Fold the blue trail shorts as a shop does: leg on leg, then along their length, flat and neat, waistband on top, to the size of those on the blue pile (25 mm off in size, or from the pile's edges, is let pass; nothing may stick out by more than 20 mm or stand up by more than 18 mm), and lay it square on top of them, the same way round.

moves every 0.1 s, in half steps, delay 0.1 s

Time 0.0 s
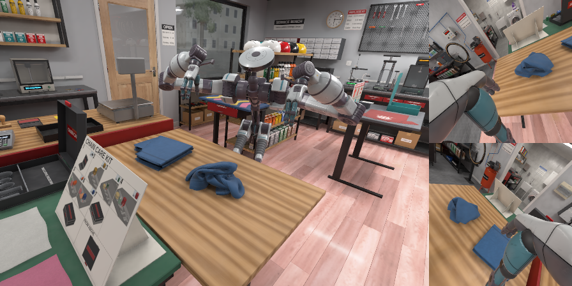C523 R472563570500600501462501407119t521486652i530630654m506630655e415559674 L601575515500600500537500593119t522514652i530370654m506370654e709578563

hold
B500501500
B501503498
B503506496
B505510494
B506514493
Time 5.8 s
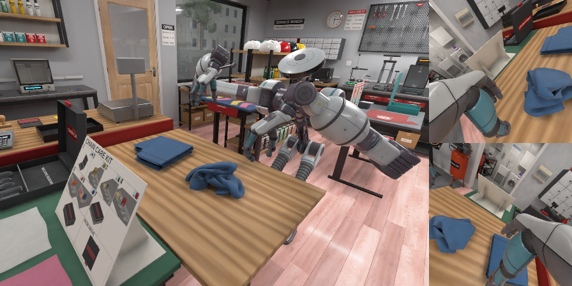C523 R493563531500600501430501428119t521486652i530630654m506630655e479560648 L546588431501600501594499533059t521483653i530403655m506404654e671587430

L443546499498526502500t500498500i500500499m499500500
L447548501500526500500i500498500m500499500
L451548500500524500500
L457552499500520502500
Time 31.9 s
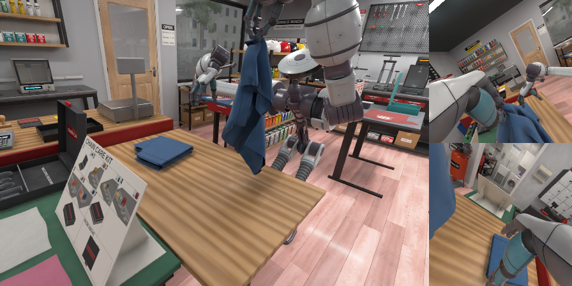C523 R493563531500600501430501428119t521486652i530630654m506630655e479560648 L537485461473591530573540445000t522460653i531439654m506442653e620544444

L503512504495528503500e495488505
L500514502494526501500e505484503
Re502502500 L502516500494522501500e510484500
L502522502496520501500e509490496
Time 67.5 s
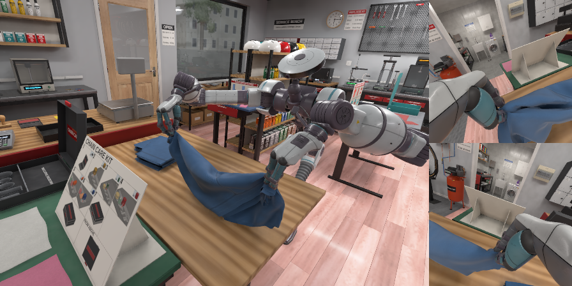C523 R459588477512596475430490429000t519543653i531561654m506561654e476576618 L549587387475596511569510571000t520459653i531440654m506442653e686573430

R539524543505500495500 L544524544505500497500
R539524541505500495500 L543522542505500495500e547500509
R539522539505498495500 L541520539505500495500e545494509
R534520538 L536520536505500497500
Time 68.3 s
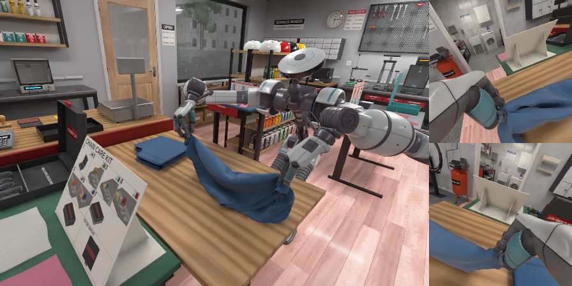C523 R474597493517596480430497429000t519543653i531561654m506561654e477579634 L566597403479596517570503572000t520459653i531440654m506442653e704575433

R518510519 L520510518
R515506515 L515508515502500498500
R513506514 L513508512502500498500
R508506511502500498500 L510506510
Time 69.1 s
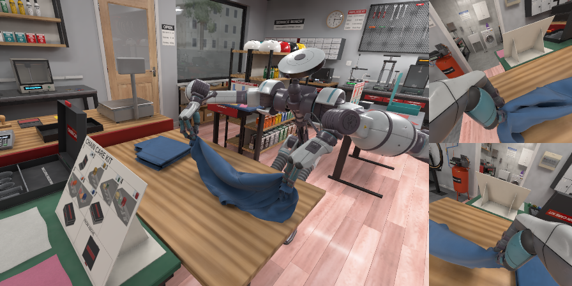C523 R479600498518596481430500429000t519543653i531561654m506561654e478580639 L571600409481597518570500572000t520459653i531440654m506442653e710576435

hold
hold
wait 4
R505504503 L503502505500502498500
R510510508502500502500 L509508513500504498500
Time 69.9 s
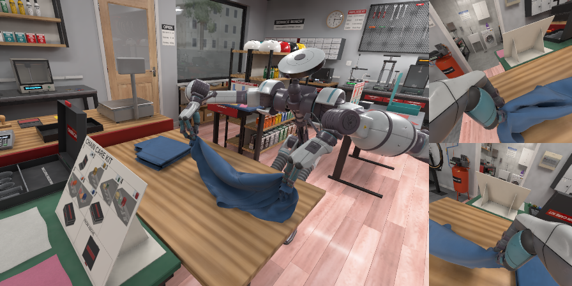C523 R479600498519596481430500429000t519543653i531561654m506561654e478580639 L571600409481597518570500572000t520459653i531440654m506442653e710576435

R516518517 L515518523497508496500
R521524524502498502500 L521524532495510495500
R526530527502498502500 L524530538493512495500
R528532529503500504500 L525534542493514495500e531498512
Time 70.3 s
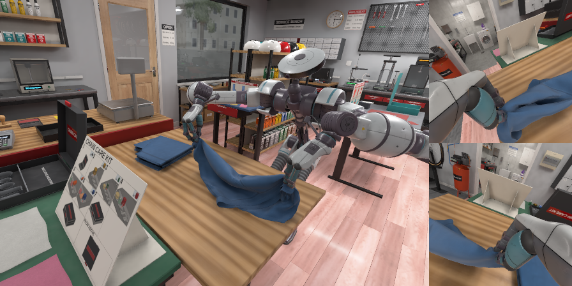C523 R483604502517597483430500428000t519543653i531561654m506561654e478581642 L574604414485598516574500567000t520459653i531440654m506442653e713576436

R531536530 L525538544494514493500
R531536530504500501500 L525536542494514493500
R528536529504500501500 L523540542493516493500
R528536527503500504500 L521540541491516494500
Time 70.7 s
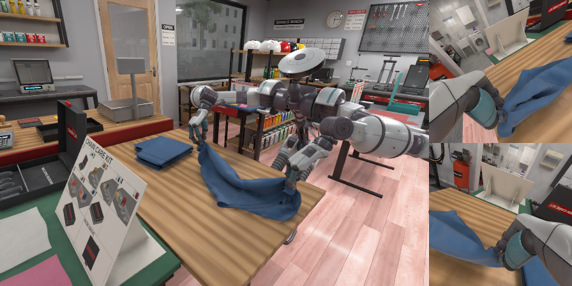C523 R490612509516598485430500429000t519543653i531561654m506561654e479583648 L580613423491599511581500559000t520459653i531440654m506442653e719577439

R528538529503500504500 L521542541491516494500
R528538529e507502523 L518542539491516494500
R526536525504500501500e504502522 L517540535491514494500
R523530522e504502520 L515538532493514493500
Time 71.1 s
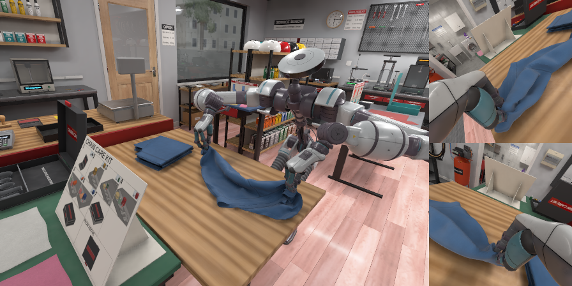C523 R496620515513598487430500429000t519543653i531560654m506561654e481584653 L584622431497600504587501549000t520459653i531440654m506442653e724578441

R517524515 L509528523495510495500
R510514508 L505518515497506496500
R503506504
L500502502500502500500
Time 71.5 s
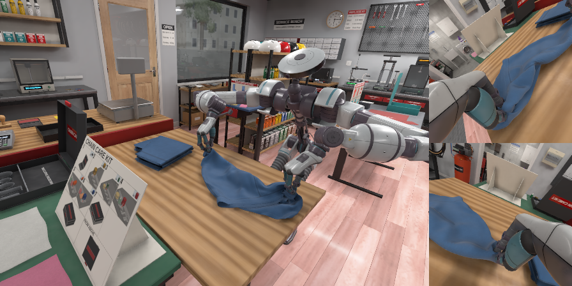C523 R499625518513598488430500429000t519543653i531560654m506561654e482585656 L586627436500600500590500544000t520459653i531440654m506442653e725579442

hold
L500500500500500500500
L500502500
Lt503481494i498508496m500498499
Lt502502499i499483503m500483502
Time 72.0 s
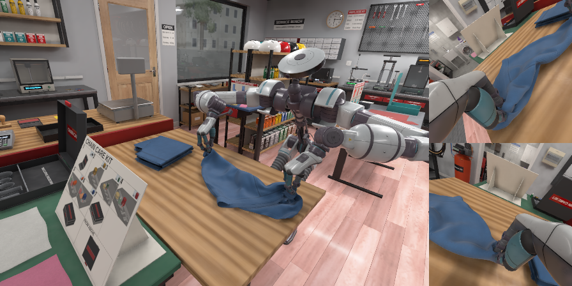C523 R498625518513598488430500429000t519543653i531560654m506561654e482585656 L586627436500600500590500543000t520459653i531440654m506442653e725579442

Lt501519500i499473501m500469503
Lt501525501i500471500m500466501
Li500482499m500479499
Lt500508500i500488499m500491499
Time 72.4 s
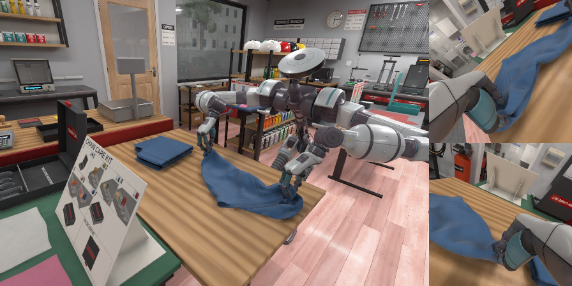C523 R498625518513598488430500429000t519543653i531560654m506561654e482585656 L586627436500600500590500543038t521473653i529416656m506413656e725579442

Lt500501500
hold
hold
hold
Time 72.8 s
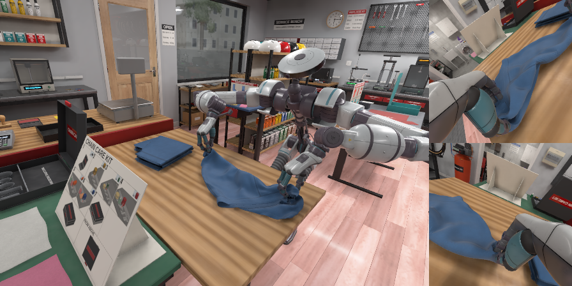C523 R498625518513598488430500429000t519543653i531560654m506561654e482585656 L586627436500600500590500543056t521480653i530404655m506404655e725579442

hold
hold
R500500500500500502500
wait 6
L500498500
L500492500
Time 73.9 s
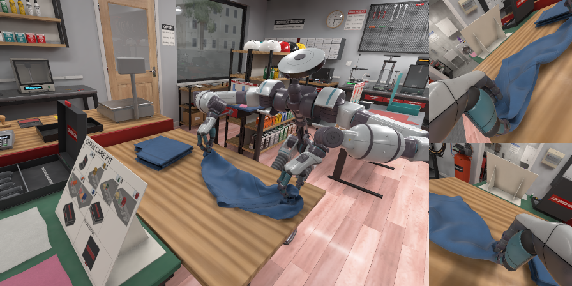C523 R498625518512599488430500429000t519543653i531560654m506561654e482585656 L586627436500600500590500543056t521480653i530404655m506404655e725579442

L500482500500502500500
L500468500500504500500
L498456498500504500500
L495450497500506500500e493482495
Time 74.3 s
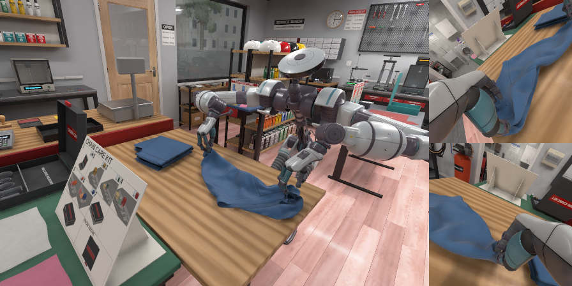C523 R498625518512599488430500429000t519543653i531560654m506561654e482585656 L586622436500600500591500542056t521480653i530404655m506404655e725578442

L493450495500510500500
L485452495500512500500
L474456493500512500500
R500500500 L463460491500512500500
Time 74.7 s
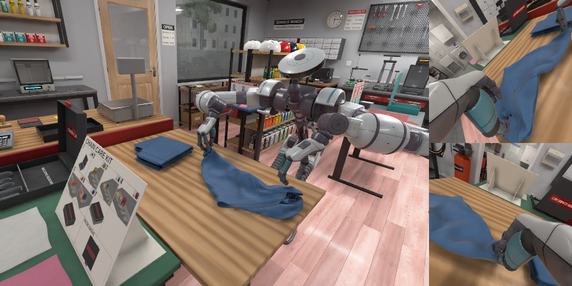C523 R499625518512599488430500429000t519543653i531560654m506561654e482585656 L584612435500600500594500535056t521480653i530404655m506404655e723576440

L455462489500512500500
L446466487500512500500
L440470486500512500500
L436474485500512500500e434494479
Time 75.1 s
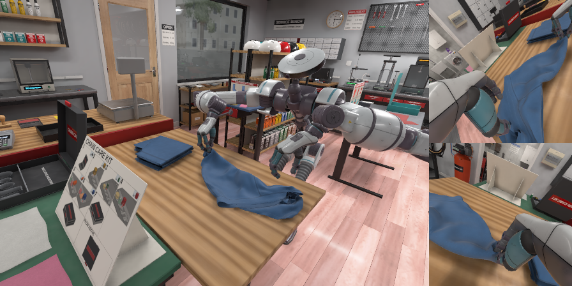C523 R499625518512599488430500429000t519543653i531560654m506561654e482585656 L573604432500600500597500526056t521480653i530404655m506404655e712575436

L438480486500510500500
L453486489500508500500
L470494494
L485496497498502500500
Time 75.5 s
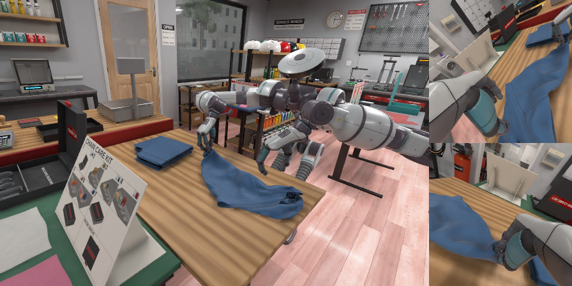C523 R498625518512599488430500429000t519543653i531560654m506561654e482585656 L562600429501600501598499519056t521480653i530404655m506404655e698574432

L496498499
hold
hold
L506502499500502502500t500498500i500501500m500502500
L514502497500506502500t500497500m500501500
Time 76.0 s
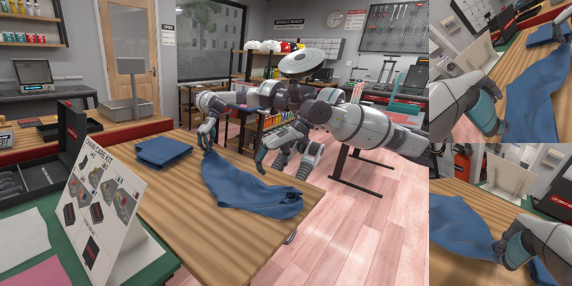C523 R499625518512599488430500429000t519543653i531560654m506561654e482585656 L561600429500600500598500519056t521480653i530404655m506404655e696574431

L525504495500510500500t501490499i500506499m500503499
L536506495500514500500t500498500i500503500m500502500
L542508494500516500500t500495500i500503500m500503500
L545508493500518500500t499503500i500499500m500500501
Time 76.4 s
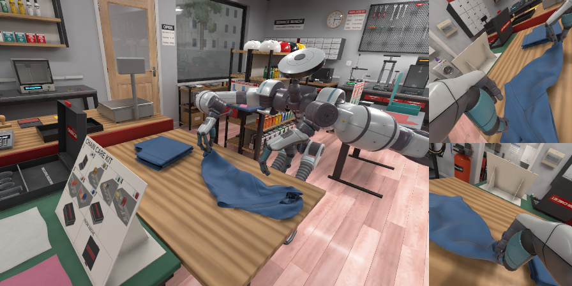C523 R498625518512599488430500429000t519543653i531560654m506561654e482585656 L566601428500600500599500511046t522474653i529408654m506407654e701575433

L547506492502518500500i500499500
L549506492502518500500m500499500
L547508492502518500500e542496514
L547508492500518500500
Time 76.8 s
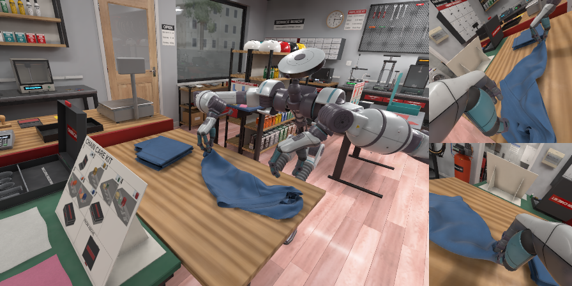C523 R498625518512599488430500429000t519543653i531560654m506561654e482585656 L576602427500600500600500498049t521476653i529407654m506407655e711576435

L547506492500518498500
L545508493500518498500
L544508493502518500500
L538506494502516500500
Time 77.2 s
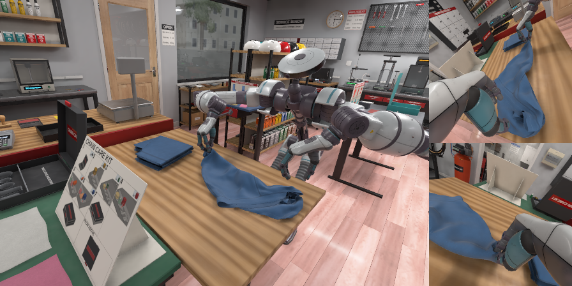C523 R498625518512599488430500429000t519543653i531560654m506561654e482585656 L586604425500600499599500484049t521477653i529407654m506407655e719576438

L527504494500510500500
L516502497500506498500
L508502498
hold
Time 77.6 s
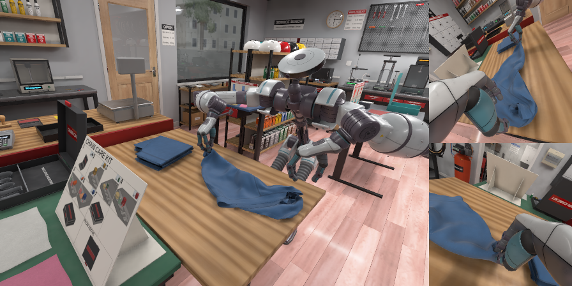C523 R499625518512599488430500429000t519543653i531560654m506561654e482585656 L592605424500600500597500476049t521477653i529407654m506407655e723576440

hold
hold
Rt506527490i498484493m500494497 Lt500504500i500497500m500497500
Rt504510496i499504500m499508500 L500500500502496500500t500507500i500494500m500494500
Rt503488500i500522502m500520501 L498500500502492498500
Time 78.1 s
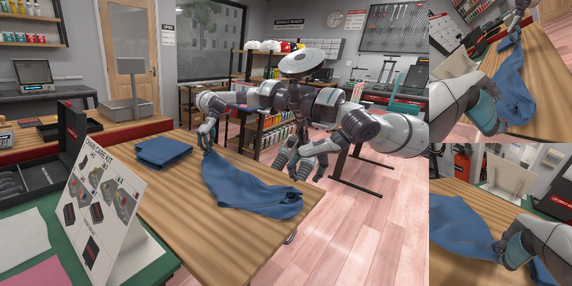C523 R499625518512599488430500429000t519543653i531560654m506561654e482585656 L593605424500600500597500476051t521477653i529406654m506406655e723576440

Rt502478501i499528501m500526501 L498500500501490496500
Rt501474501i498529498 L498500500501486496500
Rt500486500i499516498m500515500 L498500500501484496500
L496500501501480494500
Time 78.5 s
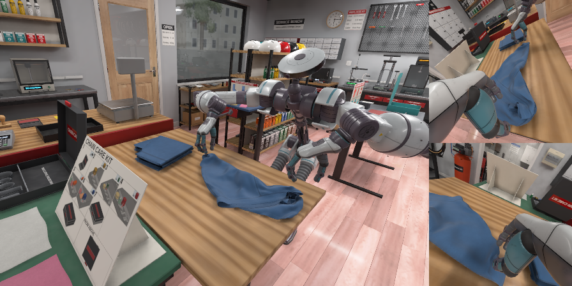C523 R498625518512599488430500429041t521526653i530588655m506586654e482585656 L592605424503600501599498483062t521483653i530401654m506401655e722576440

L496500501500478492500
R500492500500498500500t500500501i500500501 L494500501500476492500
R502480498 L494500501500474492500e491490496
R503462493502496502500t500501500 L496500501502474491500
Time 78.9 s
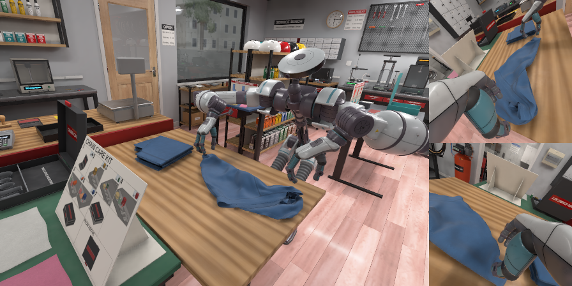C523 R499624518512599488430500428054t521521653i530595654m506594654e482585656 L592605424508600503600492499062t521483653i530401654m506401655e721575440

R504450489503494504500 L496500501502474491500
R507456482503490504500 L496502501502474489500
R509470474503488504500 L496502501500472490500
R512484459503486504500 L496502501500472492500
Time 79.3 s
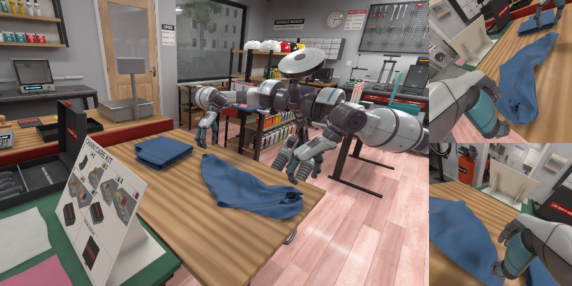C523 R499615516511599490434500425052t521522653i530595655m506594654e480582652 L591605425514599507597485519062t521483653i530401654m506401655e718574438

R517492443503482504500 L496502501502474491500
R520496427503480504500 L498502498502474491500
R524496416501482504500e490502410 L498502498502474489500
R526498407501482504500e492500404 L498502500502474489500
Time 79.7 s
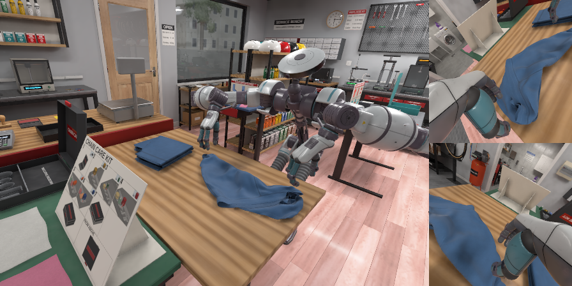C523 R503613504509599494444500417052t521522653i530595655m506594654e478583638 L590605425518598512590479538062t521483653i530401654m506401655e715573437

R527498401501482504500e497502396 L496502501500474492500
R527498394501480504500e502502391 L498502500500474492500
R529500392501480504500 L498504500502474491500
R527500392501482504500 L498506500502474491500
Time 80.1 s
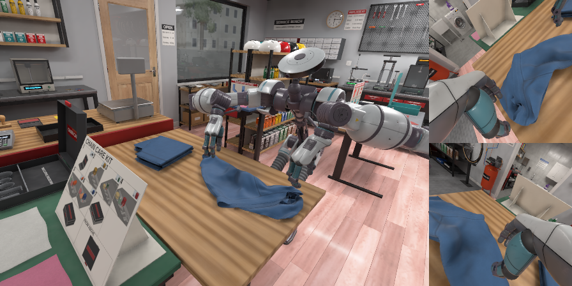C523 R508612483507600496456500410052t521522653i530595655m506594654e477583615 L590606425522596517579472555062t521483653i530401654m506401655e711572435

R524498397501482504500 L498510500505474493500
R519500404499482504500 L501516504505472493500
R516504411499482504500 L504524507507472494500e491500498
R515516415499480504500 L504530511507476494500e496500499
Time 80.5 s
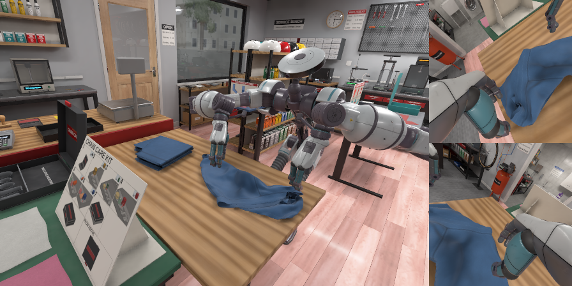C523 R514612461505600499469501405052t521522653i530595655m506594654e481583593 L590608426523594525564466568062t521483653i530401654m506401655e707573434

R512528418499480504500 L504532511505478495500
R509540427499482504500 L502530512503480495500
R507544435499484504500 L504528509504482497500
R506542448499488504500 L504522507504486497500
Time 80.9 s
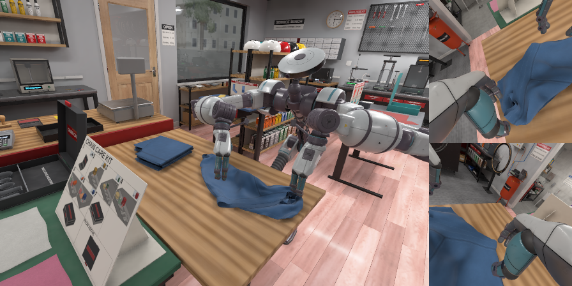C523 R517618443503600501484501401052t521522653i530595655m506594654e486584578 L591614429521592533550461577062t521483653i530401654m506401655e706573434

R504534458496490503500 L503516505504488497500
R500524471498492502500 L501512506502492498500
R499516484498496502500 L499508504502496500500
R500506492 L500504502500498500500
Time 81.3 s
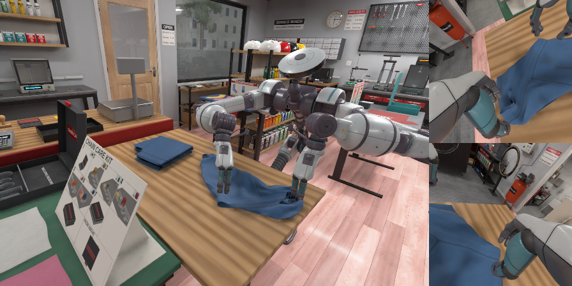C523 R518625434500600501492501400052t521522653i530595655m506594654e490587570 L591618430520591537542458580062t521483653i530401654m506401655e706575434

hold
L500500500500500500500
hold
hold
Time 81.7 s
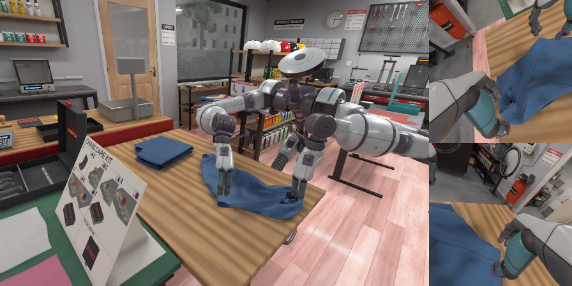C523 R518626433500600500492500400052t521522653i530595655m506594654e490588569 L591619430519591537542458581062t521483653i530401654m506401655e706575434

hold
R500504500 L500502502
R500510502 L503508504
R500518502 L504514507
